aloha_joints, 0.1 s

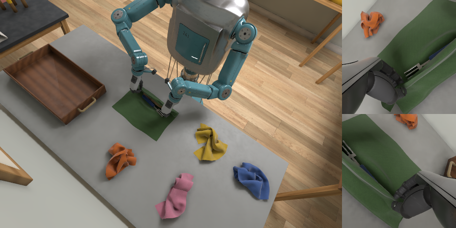R joints 70 30 -83 98 53 -82 68, 460 -108 856, -39 0 -92, 92 0 -39, 0, tips 16 42 122, 21 55 124, 4 57 124. L joints 37 13 -35 99 20 -105 38, 461 117 857, -39 0 -92, -92 -1 39, 1, tips 15 -41 122, 20 -55 124, 4 -57 124. Torso joints 325. Base. Camera 949 357 1792, -44 -20 -87, -60 79 12
[0.650, 0.225, -0.617, 1.721, 0.355, -1.825, 0.660, 0.01, 0.015, -0.041, 0.122, 0.020, -0.055, 0.124, 0.004, -0.057, 0.124, 1.213, 0.527, -1.441, 1.712, 0.924, -1.427, 1.192, 0.00, 0.016, 0.042, 0.122, 0.021, 0.055, 0.124, 0.004, 0.057, 0.124, 0.325, 0.000, 0.000, 0.000]

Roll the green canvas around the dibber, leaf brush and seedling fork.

[0.715, 0.221, -0.635, 1.616, 0.409, -1.804, 0.653, 0.00, 0.016, -0.044, 0.121, 0.020, -0.053, 0.123, 0.004, -0.057, 0.124, 1.225, 0.496, -1.427, 1.613, 0.978, -1.410, 1.121, 0.00, 0.016, 0.044, 0.121, 0.021, 0.054, 0.124, 0.004, 0.057, 0.124, 0.325, 0.000, 0.000, 0.000]
